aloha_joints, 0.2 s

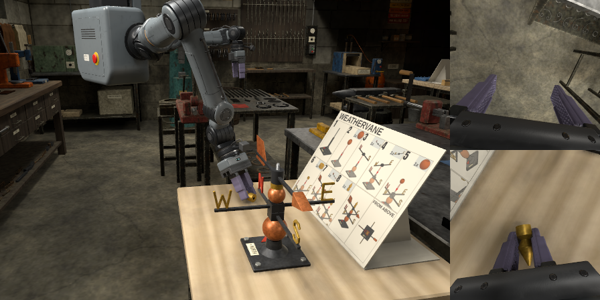R joints 47 114 -116 117 -13 -42 -18, 88 -679 23, 6 -56 -82, -99 -10 0, 25. L joints 85 -19 11 14 -57 -101 -131, 662 -28 295, 3 -7 -100, -42 -91 5, 94. Torso joints 483. Base. Camera -629 -1384 480, 63 71 -30, 75 -66 1
[1.488, -0.328, 0.199, 0.237, -0.998, -1.771, -2.283, 1.00, 0.822, 1.992, -2.017, 2.048, -0.234, -0.739, -0.308, 0.27, 0.483, 0.000, 0.000, 0.000]

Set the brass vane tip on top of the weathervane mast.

[1.486, -0.329, 0.198, 0.238, -0.998, -1.770, -2.283, 1.00, 0.839, 2.042, -1.988, 2.107, -0.268, -0.732, -0.352, 0.00, 0.483, 0.000, 0.000, 0.000]
